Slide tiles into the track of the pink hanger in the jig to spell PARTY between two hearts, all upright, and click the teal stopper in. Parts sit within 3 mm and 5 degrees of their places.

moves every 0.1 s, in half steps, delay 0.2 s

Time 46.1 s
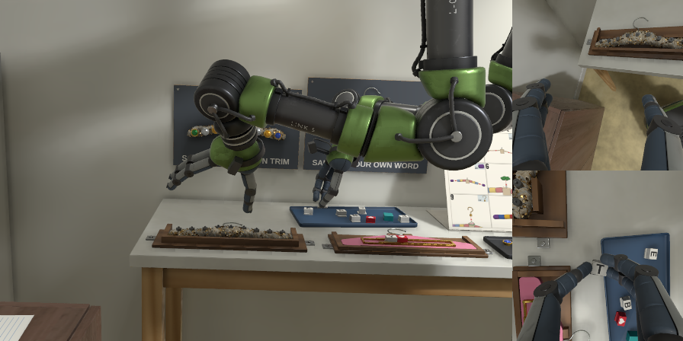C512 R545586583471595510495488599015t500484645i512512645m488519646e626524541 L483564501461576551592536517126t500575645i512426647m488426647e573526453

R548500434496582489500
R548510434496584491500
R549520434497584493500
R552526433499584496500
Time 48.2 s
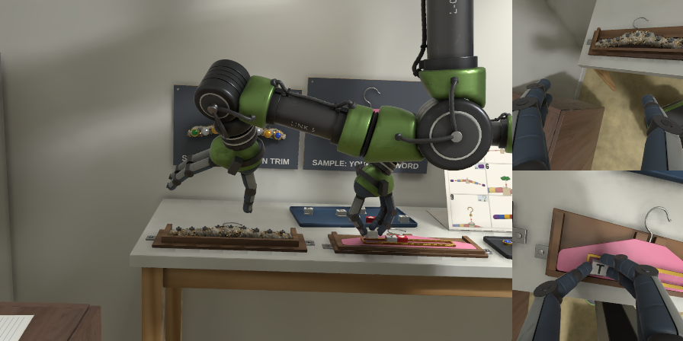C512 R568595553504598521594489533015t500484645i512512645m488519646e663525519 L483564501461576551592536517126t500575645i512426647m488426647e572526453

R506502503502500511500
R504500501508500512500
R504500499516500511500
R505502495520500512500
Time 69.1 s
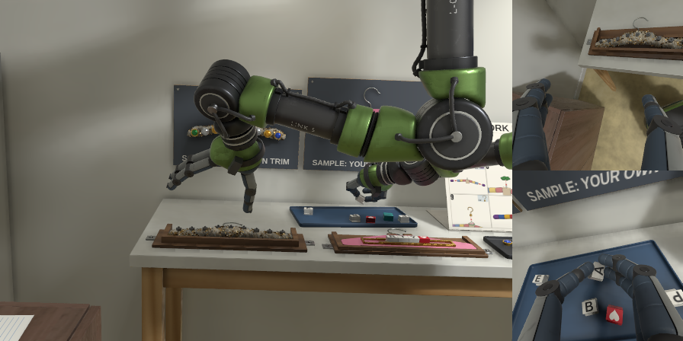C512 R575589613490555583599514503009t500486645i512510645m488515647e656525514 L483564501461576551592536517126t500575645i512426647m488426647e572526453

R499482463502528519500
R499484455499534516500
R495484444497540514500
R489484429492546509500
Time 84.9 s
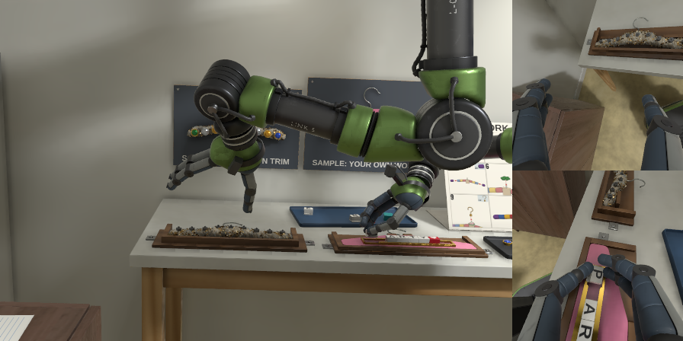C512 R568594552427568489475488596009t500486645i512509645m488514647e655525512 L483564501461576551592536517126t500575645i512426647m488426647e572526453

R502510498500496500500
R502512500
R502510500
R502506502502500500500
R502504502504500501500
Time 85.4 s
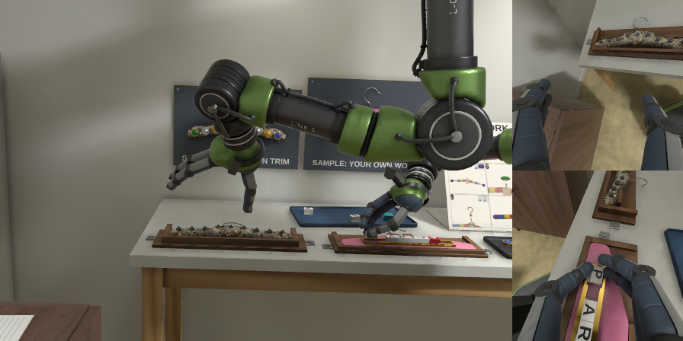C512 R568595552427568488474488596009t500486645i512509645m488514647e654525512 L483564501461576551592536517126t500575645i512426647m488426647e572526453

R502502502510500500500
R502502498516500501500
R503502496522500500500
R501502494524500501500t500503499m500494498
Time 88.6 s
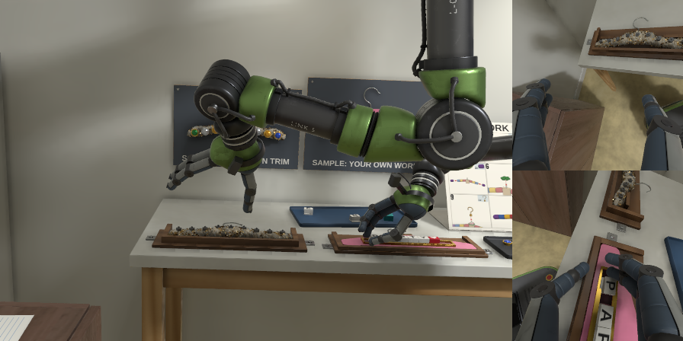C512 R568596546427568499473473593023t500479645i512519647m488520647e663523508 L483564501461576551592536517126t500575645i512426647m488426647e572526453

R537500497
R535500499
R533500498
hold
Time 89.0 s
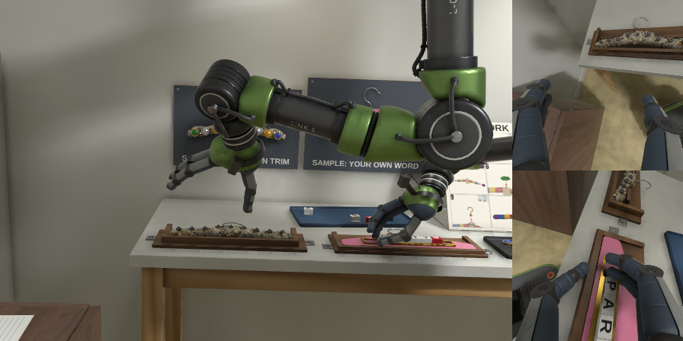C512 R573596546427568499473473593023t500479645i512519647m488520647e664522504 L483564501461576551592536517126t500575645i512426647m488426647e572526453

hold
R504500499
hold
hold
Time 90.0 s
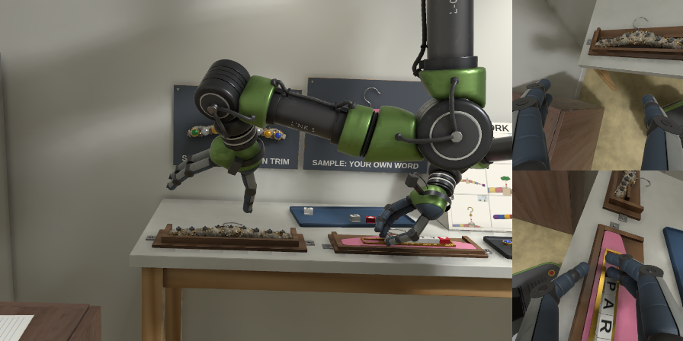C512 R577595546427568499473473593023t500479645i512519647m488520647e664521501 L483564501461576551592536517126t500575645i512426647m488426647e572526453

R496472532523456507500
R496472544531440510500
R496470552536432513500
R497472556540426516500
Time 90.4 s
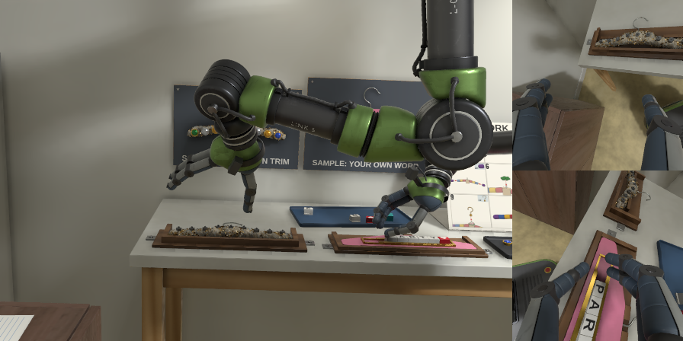C512 R576591549426567493461466585023t500479645i512519647m488520647e662522503 L483564501461576551592536517126t500575645i512426647m488426647e572526453

R497474558540424516500
R497478558538422514500
R497480558535422511500
R497486558531420508500
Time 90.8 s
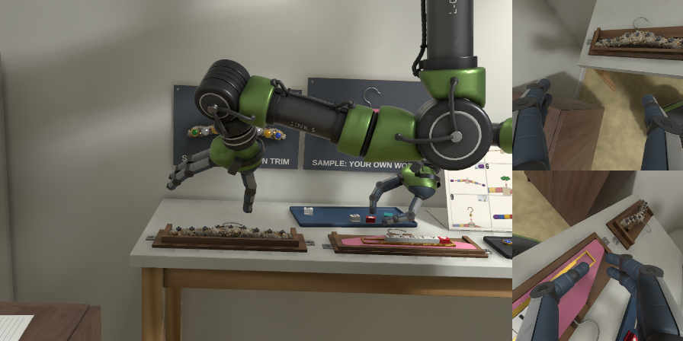C512 R575586558426564476435445553023t500479645i512519647m488520647e654525511 L483564501461576551592536517126t500575645i512426647m488426647e572526453

R497490558527418505500
R499496559522416500500
R501500559519414496500
R500504561514414491500
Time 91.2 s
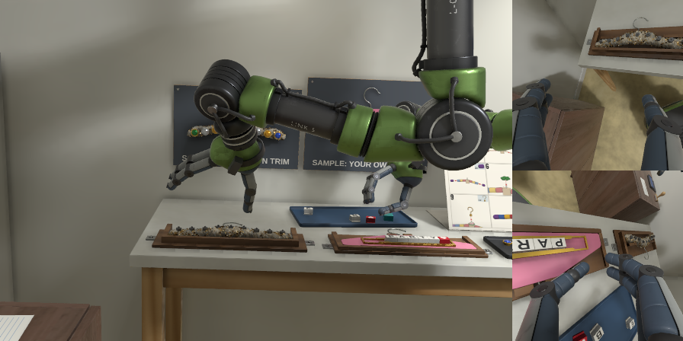C512 R574584568439566456425435507023t500479645i512519647m488520647e645527524 L483564501461576551592536517126t500575645i512426647m488426647e572526453

R500508561513416486500
R501512557510416480500
R501514555509418473500
R502516551510420469500
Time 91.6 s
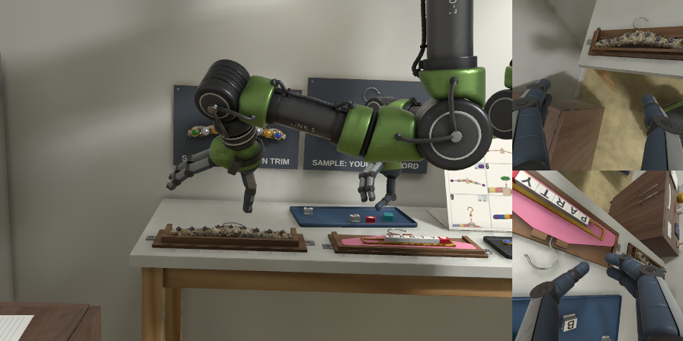C512 R575585578469573439430439463023t500479645i512519647m488520647e634526538 L483564501461576551592536517126t500575645i512426647m488426647e572526453

R503516549510420467500
R501516545511422463500
R502516543514422462500
R502516541515422462500
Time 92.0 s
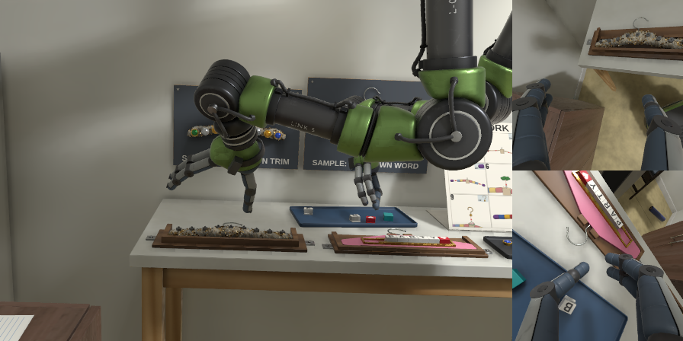C512 R576588587512577438447452430023t500479645i512519647m488520647e620521549 L483564501461576551592536517126t500575645i512426647m488426647e573526453

R503516539515422466500
R503516535514430470500
R502516531511440476500
R504512523507456483500
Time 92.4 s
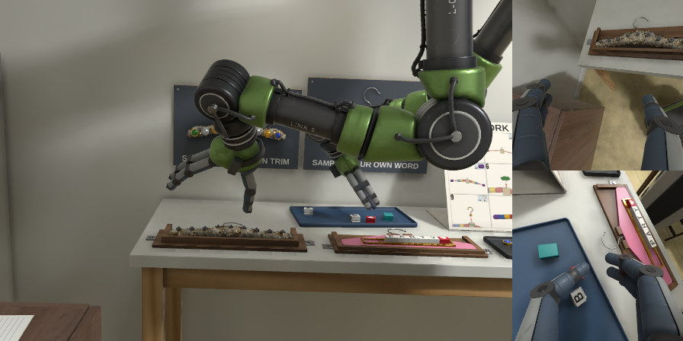C512 R577591595554574460477467408023t500479645i512519647m488520647e608516552 L483564501461576551592536517126t500575645i512426647m488426647e573526453

R503508517504470491500
R502504509503484496500
hold
hold
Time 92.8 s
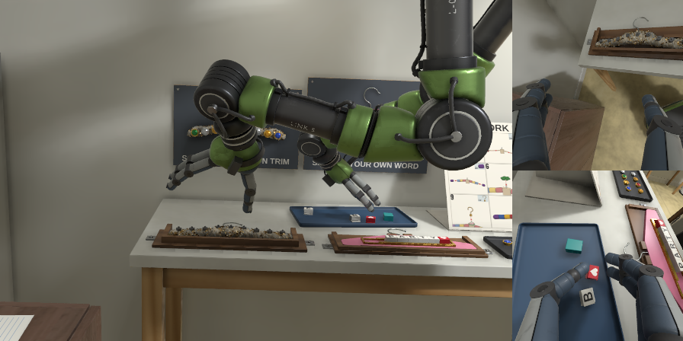C512 R578593601572567482501473404023t500479645i512519647m488520647e604514551 L483564501461576551592536517126t500575645i512426647m488426647e573526453

hold
R502500498500500500500
hold
R502506500
R500516500
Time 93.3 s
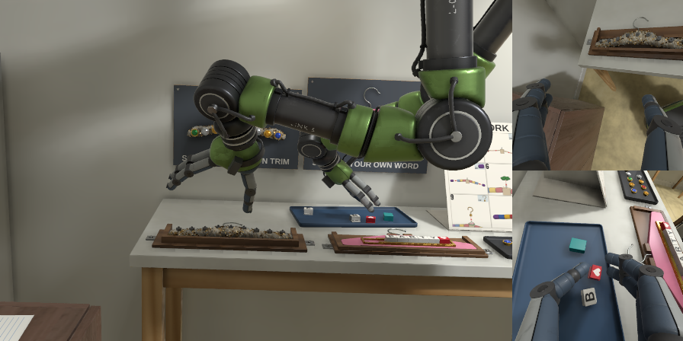C512 R578593601573567485504474404023t500479645i512519647m488520647e604515551 L483564501461576551592536517126t500575645i512426647m488426647e573526453

R498524500
R498530498
R500526498
R502520498
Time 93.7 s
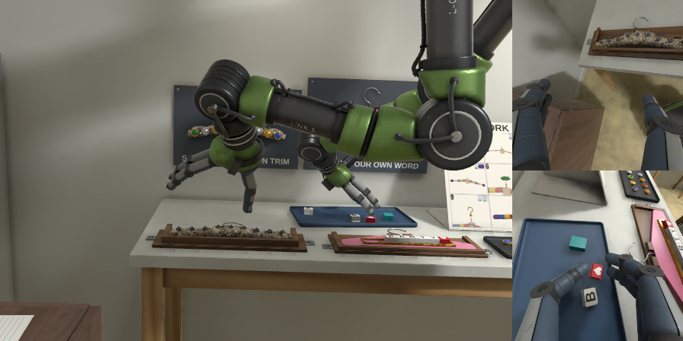C512 R578596601573567485504473404023t500479645i512519647m488520647e602513552 L483564501461576551592536517126t500575645i512426647m488426647e573526453

hold
R502504498
hold
hold
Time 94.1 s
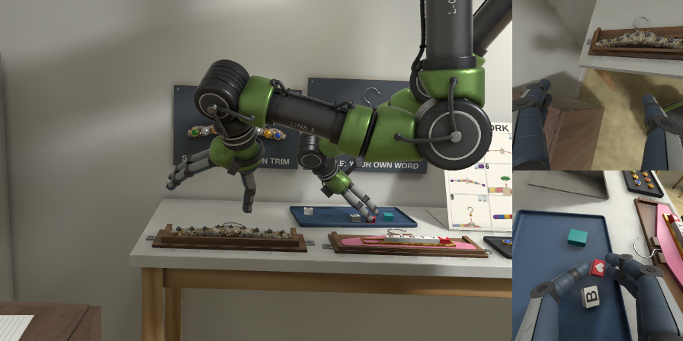C512 R578600601573567485504473404023t500479645i512519647m488520647e599511554 L483565501461576551592536517126t500575645i512426647m488426647e573526453

Rt500504500i500495500m500494500
hold
Rt500504501i500495500m500494500
R502498500500502500500t500504501i500496500
Rt500503499i500497499m500497499
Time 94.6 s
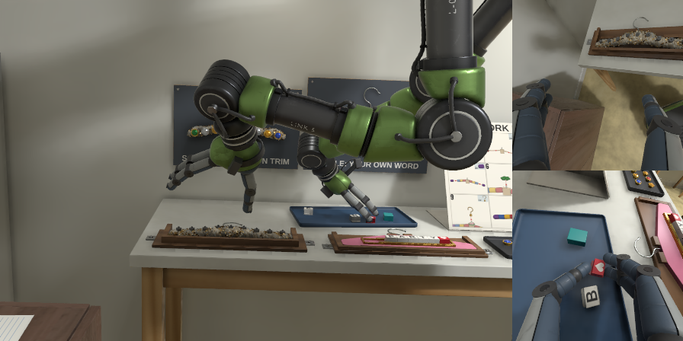C512 R577600601573567485504474404016t500483645i512516647m488516647e599511554 L483565501461576551592536517126t500575645i512426647m488426647e573526453

Rt500506497i500495498m500494498
hold
Rt500505498i500496499m500493498
hold
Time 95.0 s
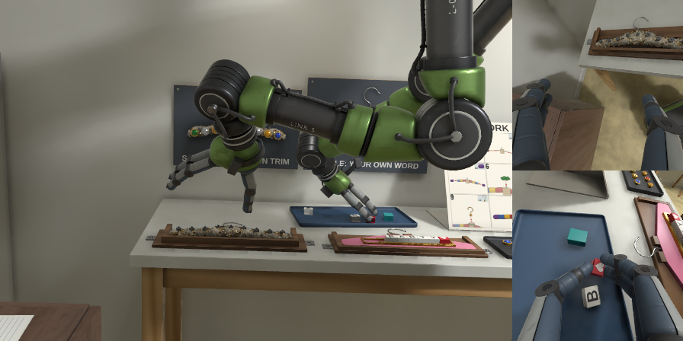C512 R577600601573567484503473404010t500486645i512511646m488514647e599510554 L483564501461576551592536517126t500575645i512426647m488426647e573526453

Rm500492497
hold
hold
hold
hold
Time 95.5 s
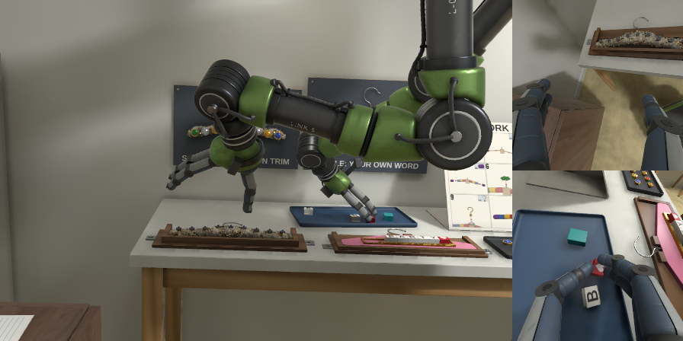C512 R577600601573567484503473404008t500486644i512508645m488514647e599510554 L483564501461576551592536517126t500575645i512426647m488426647e573526453

R505498497
hold
hold
hold
R502490500
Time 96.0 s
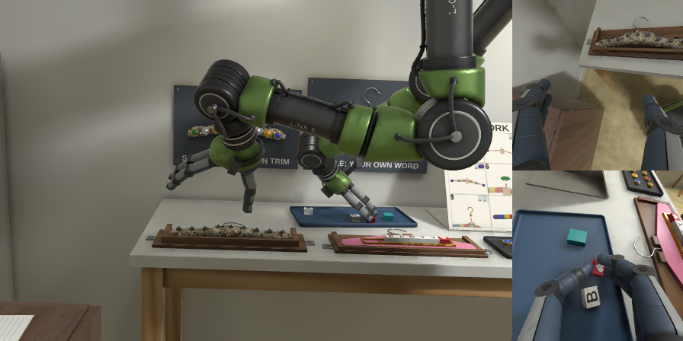C512 R578600601573567484503473404008t500486644i512508645m488514647e599511554 L483565501461576551592536517126t500575645i512426647m488426647e573526453

R502480498
R501468494499506504500
R501460486497514507500
R497456475493530515500
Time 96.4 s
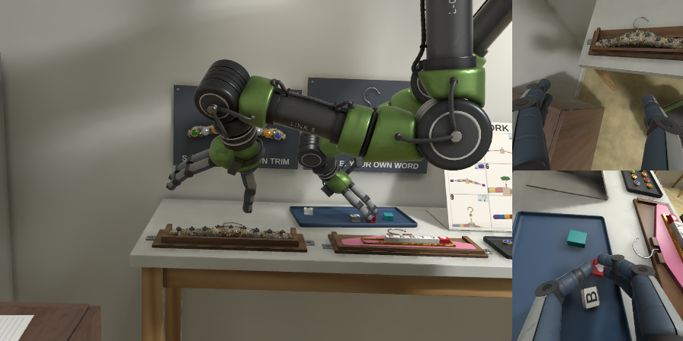C512 R578599601573567484503473404008t500486644i512508645m488514647e600512553 L483565501461576551592536517126t500575645i512426647m488426647e573526453

R495456462488546522500
R491458453484562529500
R490462445481570535500
R489464443481576537500
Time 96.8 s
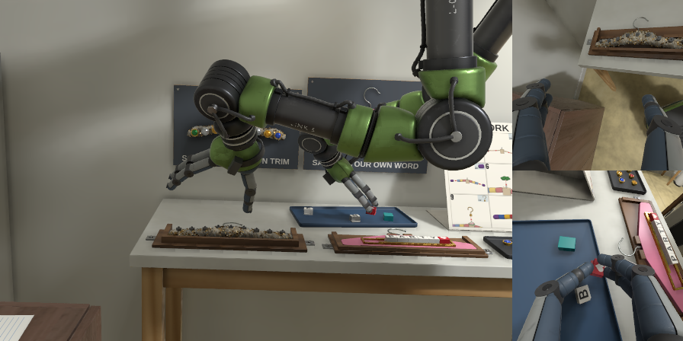C512 R577592597564572472491470405008t500486644i512508645m488514647e606515551 L483564501461576551592536517126t500575645i512426647m488426647e573526453

R489470441481578537500
R491476441481580535500
R493484442483580533500
R497490444486582528500
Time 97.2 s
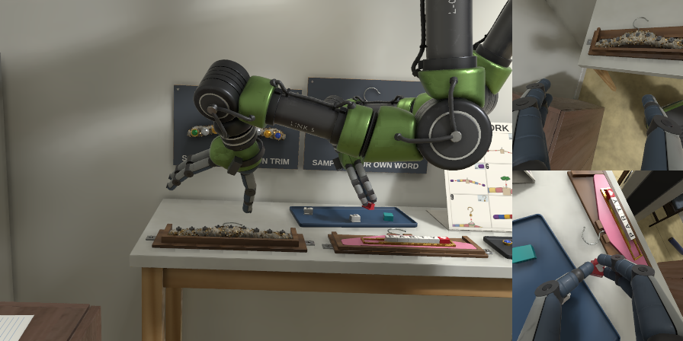C512 R574586587529577443461455420008t500486644i512508645m488514647e616520549 L483565501461576551592536517126t500575645i512426647m488426647e573526453

R496496446488584522500
R498502449487586516500
R498506449484588511500
R499510453481588504500
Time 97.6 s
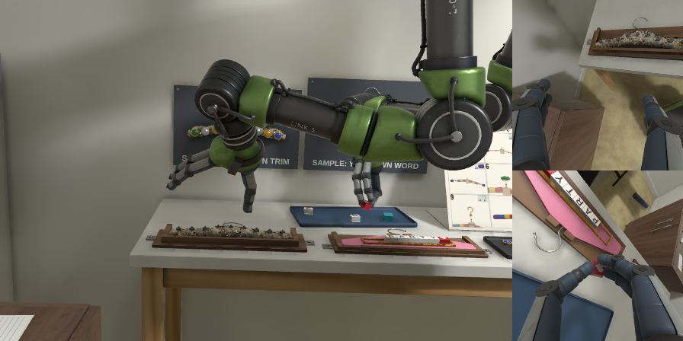C512 R571584577484573434438441449008t500486644i512508645m488514647e628524542 L483564501461576551592536517126t500575645i512426647m488426647e573526453

R501512455478586498500
R504514458475584491500
R506516460470582488500t500503500m500491497
R506516460467580483500
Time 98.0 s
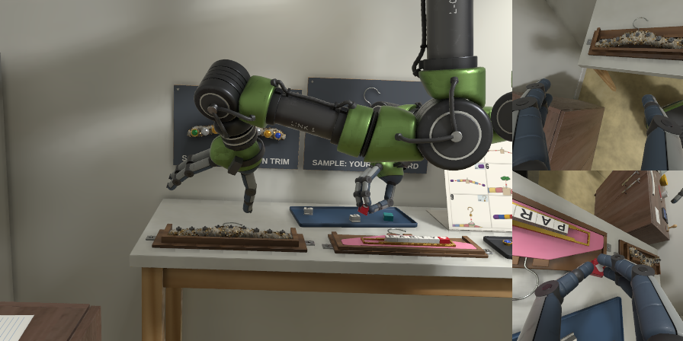C512 R570585569449566445424435492008t500486644i512508645m488514647e639527532 L483564501461576551592536517126t500575645i512426647m488426647e572526453

R505516462463578481500
R508516461459576478500t500505498i500499500
R508516461456574477500
R508516461453572479500t500504498i500500501m500493497
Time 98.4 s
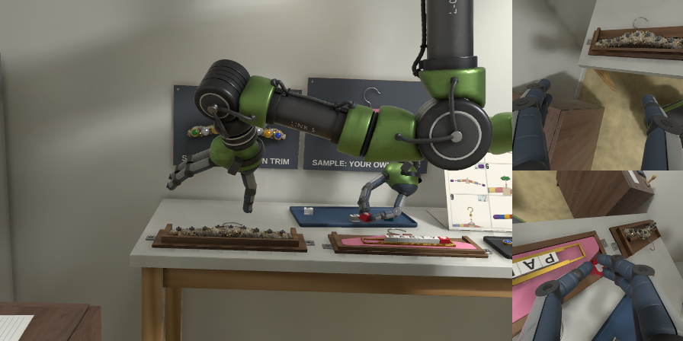C512 R570588563432563462427445541009t500485646i512508645m488513647e646527523 L483564501461576551592536517126t500575645i512426647m488426647e572526453

R506516460455570479500t500503499i500501500
R505516464461564482500t500504499
R504514468468558488500t500505499i500500499
R502512478477544491500t500506498
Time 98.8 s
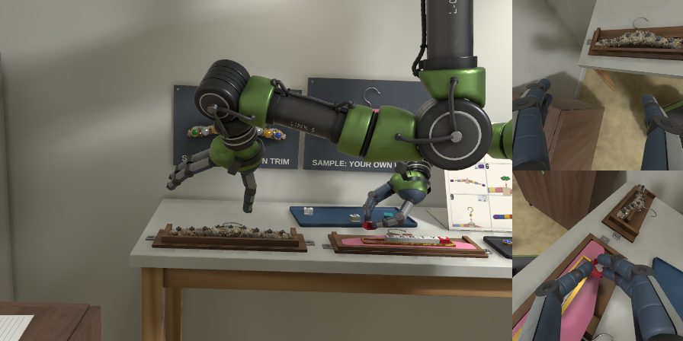C512 R571591556427564477448470580009t500485645i512508645m488513647e651526516 L483564501461576551592536517126t500575645i512426647m488426647e572526453

R503508484485530495500i500499500
Rm500492497
hold
hold
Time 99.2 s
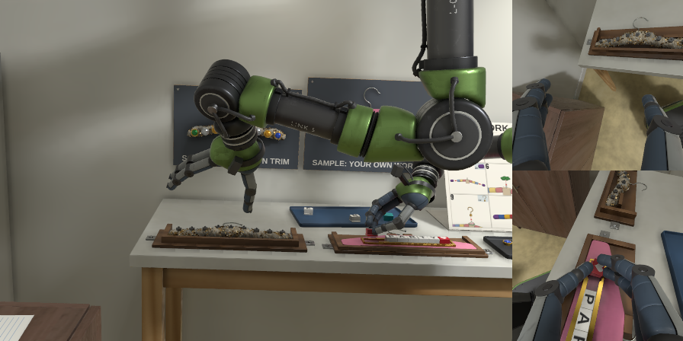C512 R571593552426566488472487595009t500485645i512508645m488513647e655525510 L483564501461576551592536517126t500575645i512426647m488426647e572526453

hold
R502506498
R502512500
R502514500500502500500
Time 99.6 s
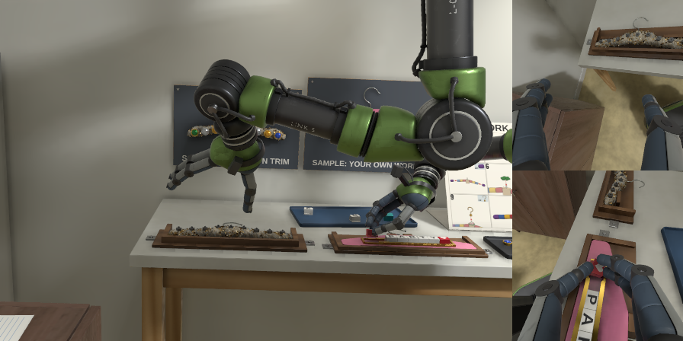C512 R571594552426566489475488596008t500485645i512507645m488513647e655525510 L483564501461576551592536517126t500575645i512426647m488426647e572526453

R502510502
R502506502502500500500
R501502504504500501500
R500502502510500500500
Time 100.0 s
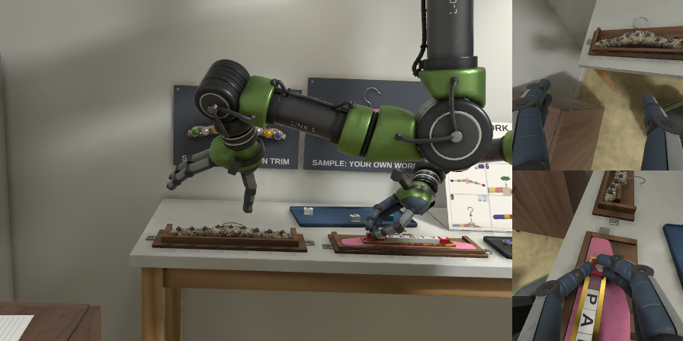C512 R571596552426566489475488596008t500485645i512507645m488513647e655525510 L483564501461576551592536517126t500575645i512426647m488426647e572526453

R500502500516500499500
R501502496520500500500
R503502496518500501500t500504499m500494498
Rt500501500m500498499
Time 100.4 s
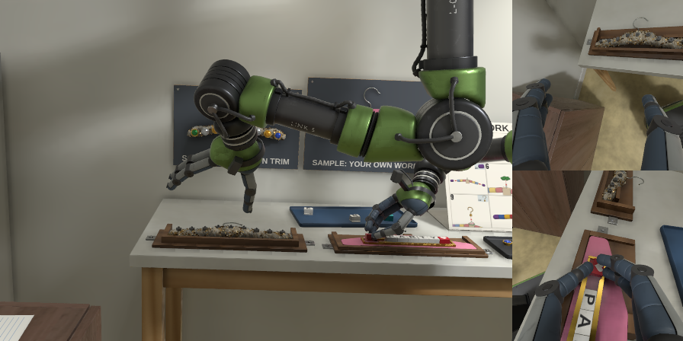C512 R571596553426567493475482595008t500485645i512507645m488513647e656525509 L483564501461576551592536517126t500575645i512426647m488426647e572526453

R502500498506500501500t500499500i500501500m500501500
Rt500498500i500503500m500502500
Rt500497500i500504500m500504500
Rt500496500i500505500m500505500
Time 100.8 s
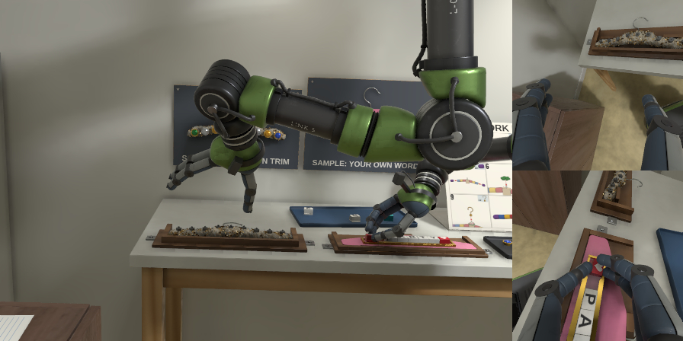C512 R571596552425567498475476594010t500484646i512508645m488514647e658524507 L483564501461576551592536517126t500575645i512426647m488426647e572526453

Rt500495500i500508501
Rt500497500i500508502
Rt500499500
Rt500501500
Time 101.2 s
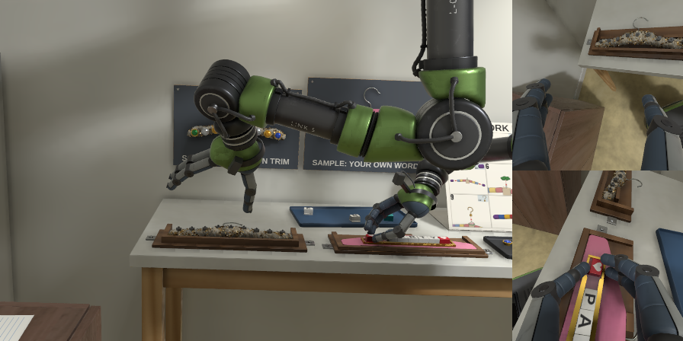C512 R571596553425567498475475594020t500479646i512514645m488519647e658524507 L483564501461576551592536517126t500575645i512426647m488426647e572526453

Ri500502500
R496496499
R492494498
R482494499
R472498497
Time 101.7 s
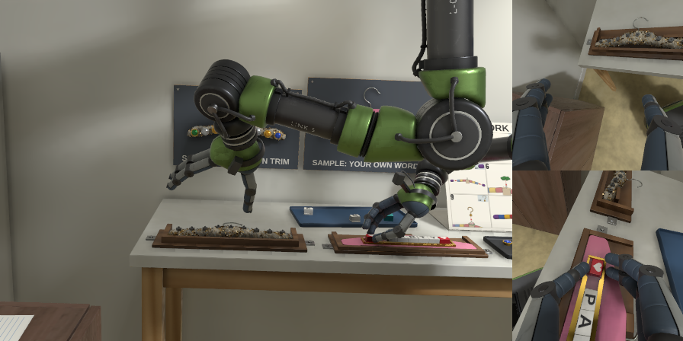C512 R571596553425567498475475594023t500480646i512519646m488519647e658524507 L483564501461576551592536517126t500575645i512426647m488426647e572526453

R468500488
R472500478
R483500470
R494498466500500500500
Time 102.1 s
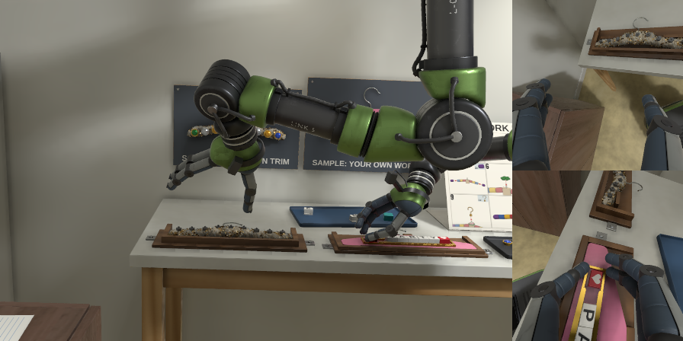C512 R566596551425567498475475594023t500480646i512519646m488519647e658524510 L483564501461576551592536517126t500575645i512426647m488426647e572526453

R505498474
R513498484
R520500494
R521500498
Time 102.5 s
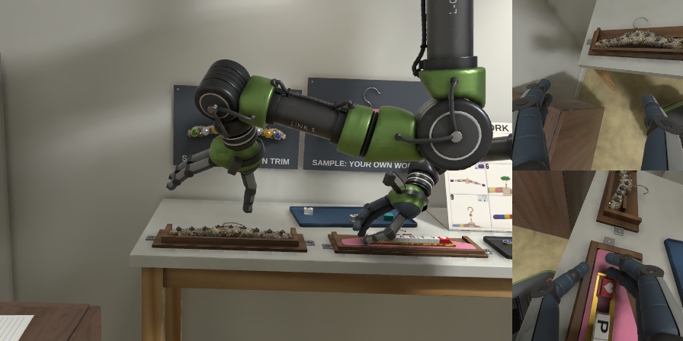C512 R565596547426567498475475594023t500480646i512519646m488519647e661524510 L483564501461576551592536517126t500575645i512426647m488426647e572526453

hold
hold
hold
hold
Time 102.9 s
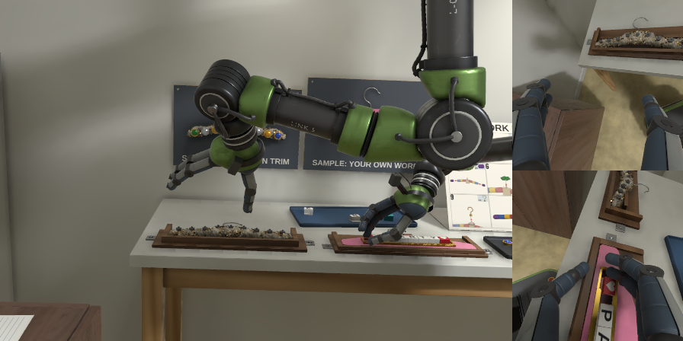C512 R568596546426567498475475594023t500480646i512519646m488519647e662523508 L483564501461576551592536517126t500575645i512426647m488426647e572526453

R513500498
R521500496
R529500496
R527500497
R521500498
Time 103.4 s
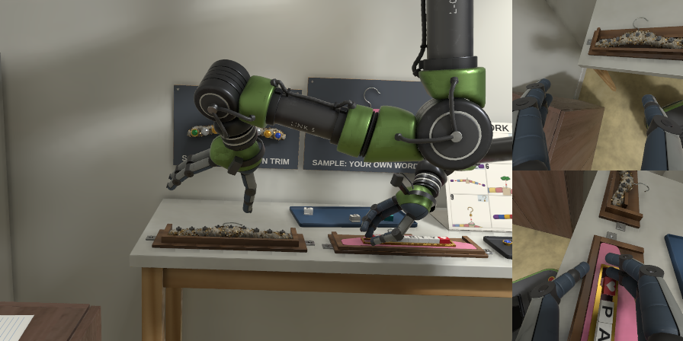C512 R569596546426567498475476594023t500480646i512519646m488519647e662523506 L483564501461576551592536517126t500575645i512426647m488426647e572526453

hold
hold
hold
hold
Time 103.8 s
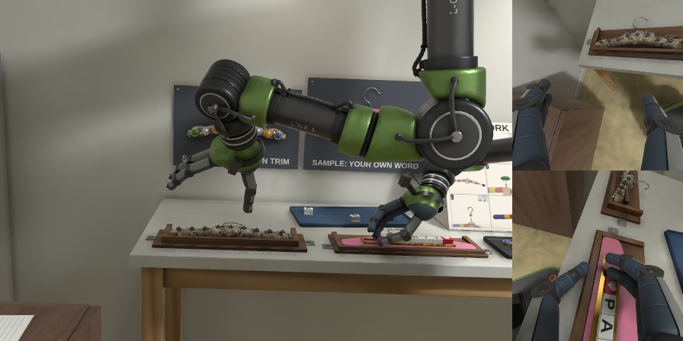C512 R573596546425567498475475594023t500480646i512519646m488520647e663522504 L483564501461576551592536517126t500575645i512426647m488426647e572526453

hold
R500494500t500497500i500503500m500503499
R498486502500502500500m500504499
R498476508500508498500
R499466518502516498500m500502500
R505458538505534497500m500500501
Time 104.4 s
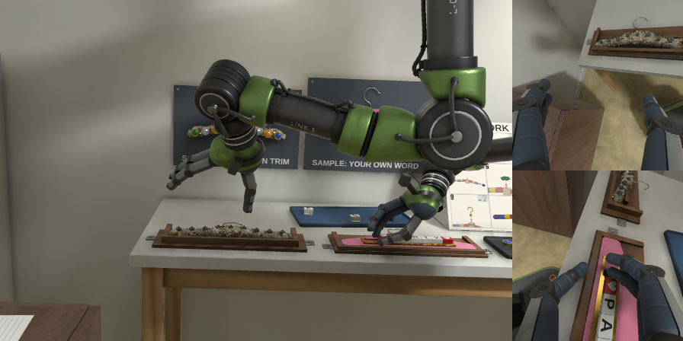C512 R573595546426567498475475594027t500478646i512521646m488521646e663522504 L483564501461576551592536517126t500575645i512426647m488426647e572526453

R511454557507552497500
R520454575507570495500
R523456590507580495500
R528466599507588497500
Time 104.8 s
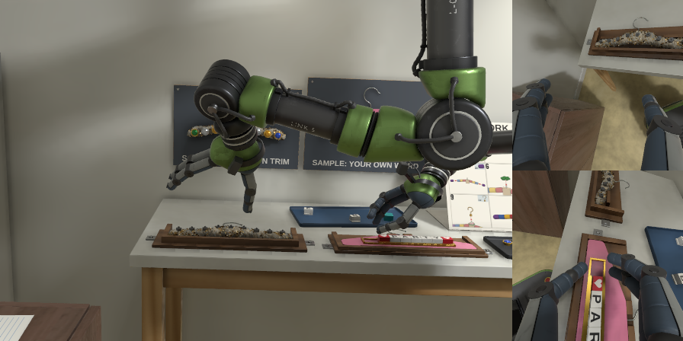C512 R573589552428568512491474596029t500477646i512522647m488523647e666521500 L483564501461576551592536517126t500575645i512426647m488426647e572526453

R529478603507590497500
R532492606504590499500
R534506607504590501500
R534518607504590503500
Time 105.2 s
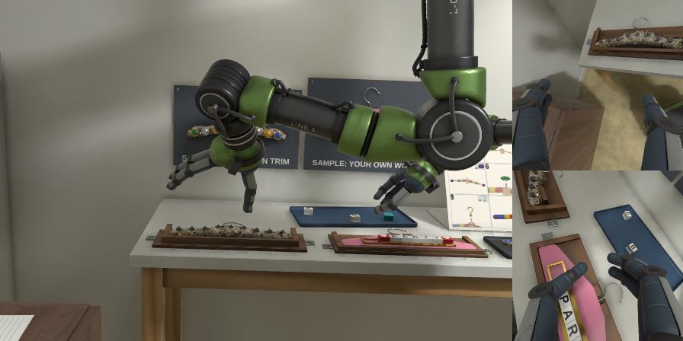C512 R578583569445569547537470588029t500477646i512522647m488523647e670518496 L483564501461576551592536517126t500575645i512426647m488426647e572526453

R534528607503588505500
R533534602502584509500
R532536598502580511500
R528534585502568513500
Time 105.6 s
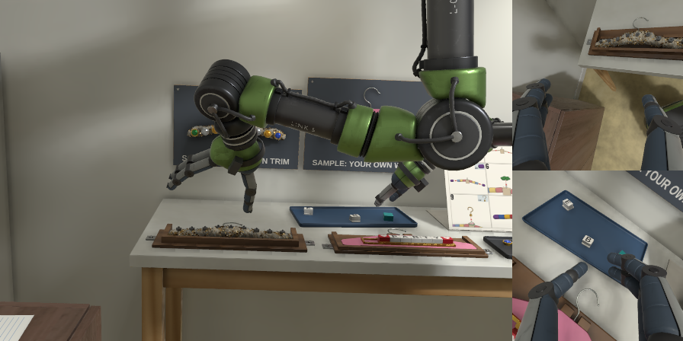C512 R584585588476568569576469557029t500477646i512522647m488523647e669520499 L483564501461576551592536517126t500575645i512426647m488426647e572526453

R525530572502556513500
R520522553502540509500
R514514535501526506500
R509508518502514502500
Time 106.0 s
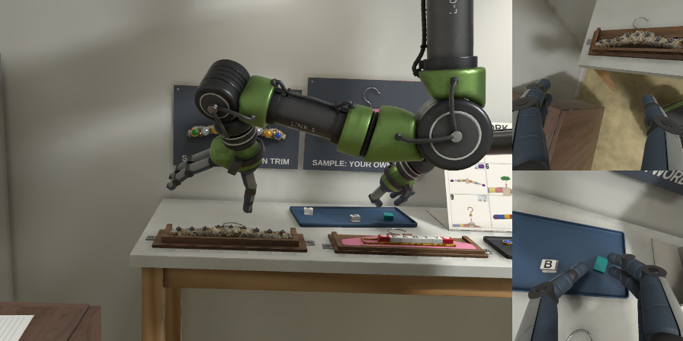C512 R590591604502567574595475520029t500477646i512522647m488523647e662523506 L483564501461576551592536517126t500575645i512426647m488426647e572526453

hold
R502500500
hold
hold
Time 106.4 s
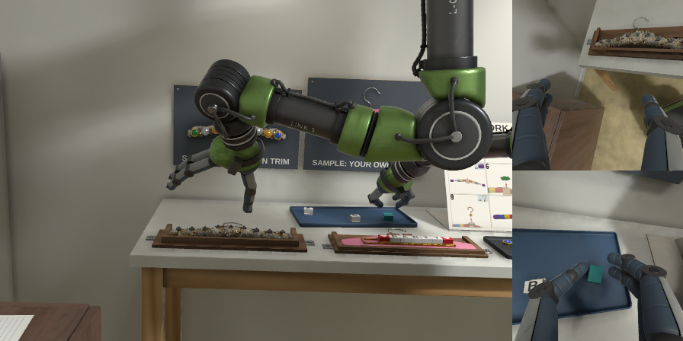C512 R592593608509567574597478508029t500477646i512522647m488523647e659524509 L483564501461576551592536517126t500575645i512426647m488426647e572526453

hold
R502510498
R502522498
R502530500
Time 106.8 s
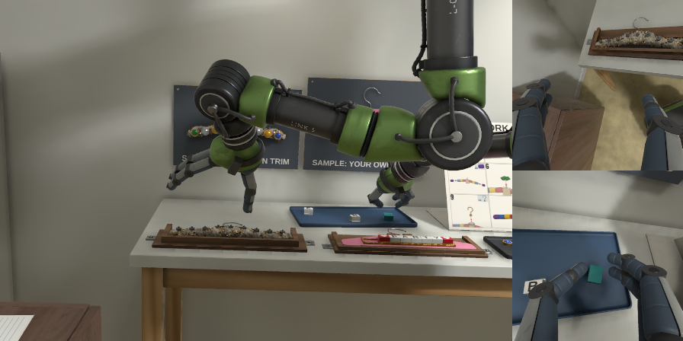C512 R592593608509567574597478508029t500477646i512522647m488523647e660524509 L483564501461576551592536517126t500575645i512426647m488426647e572526453

R502532500
R502524500
R502516498
hold
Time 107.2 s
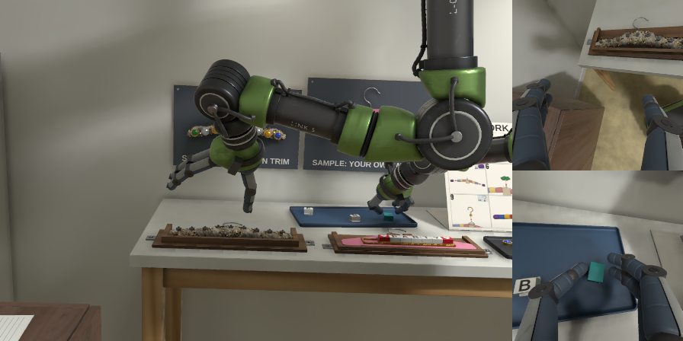C512 R592598608509567574597477508029t500477646i512522647m488523647e659524510 L483564501461576551592536517126t500575645i512426647m488426647e572526453

R500502498
R500500500
Rt500505500i500496500m500495500
Ri500495500m500494500
Rt500505500m500494500
